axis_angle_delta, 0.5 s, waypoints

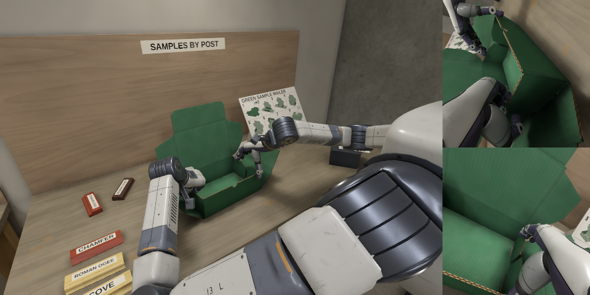R 558 26 78, 11 18 -98, 99 1 12, 96, tips 15 -21 118, 21 114 120, 4 116 119, -13 115 117, -29 112 97. L 586 253 35, 49 7 -87, -14 99 0, 0, tips 16 -36 105, 20 -50 107, 6 -46 60, -10 -42 56, -22 -42 51. Base. Camera -16 465 508, 78 -45 -43, -52 -86 -5

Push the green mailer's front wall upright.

right position: 0.2 0.0 -1.4; rotation: -0.14 0.99 0.01 2.7; thumb: 0.0 1.0 0.3; index: 0.0 -0.6 0.2; middle: -0.1 0.0 0.0; ring: 0.0 -0.5 0.3; little: 0.0 -0.5 0.3
left position: 0.1 0.0 -1.6; rotation: -0.11 0.98 -0.19 1.1; thumb: 0.2 -1.2 -0.6; index: 0.2 1.1 -0.7; middle: 0.0 0.0 0.2; ring: 0.0 0.0 0.0; little: 0.0 0.0 0.0
base: 0.0 0.0 0.0
